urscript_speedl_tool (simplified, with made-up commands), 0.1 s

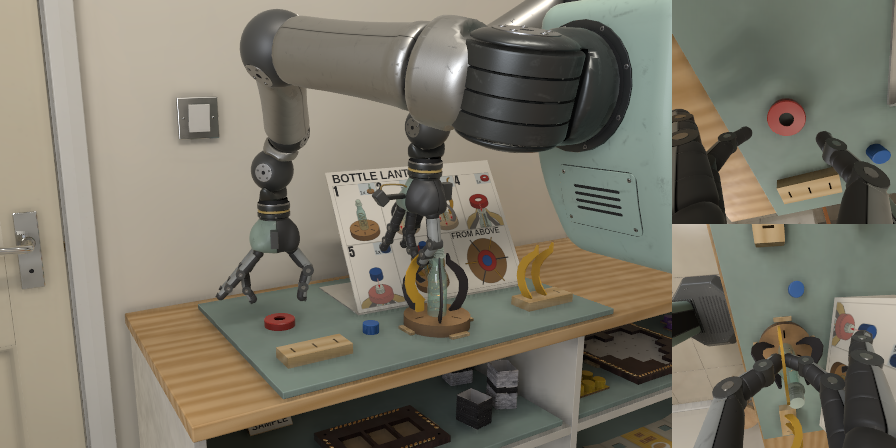R 145 304 1093, -4 100 8, -46 -9 88, 0, tips 0 -9 144, 23 83 144, 0 5 146, -23 83 144. L -116 383 1132, 0 100 0, 100 0 9, 74, tips 0 47 145, 23 -100 132, 0 -45 147, -23 -102 130. Base. Camera 458, 0 22 98, 100 1 0

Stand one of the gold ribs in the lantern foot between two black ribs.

right: speedl(in_tool([-0.021, 0.017, 0.031, -0.05, 0.02, 0.00]), a=5)
right: rq_move(255)
right: set_thumb([0.000, 0.000, 0.000])
right: set_index([0.000, 0.000, 0.000])
right: set_middle([0.000, 0.000, 0.000])
right: set_ring([0.000, 0.000, 0.000])
left: speedl(in_tool([0.000, 0.000, 0.000, 0.00, 0.00, 0.00]), a=5)
left: rq_move(104)
left: set_thumb([0.000, 0.000, 0.000])
left: set_index([0.000, 0.000, 0.000])
left: set_middle([0.000, 0.000, 0.000])
left: set_ring([0.000, 0.000, 0.000])
set_base([0.000, 0.000, 0.00])
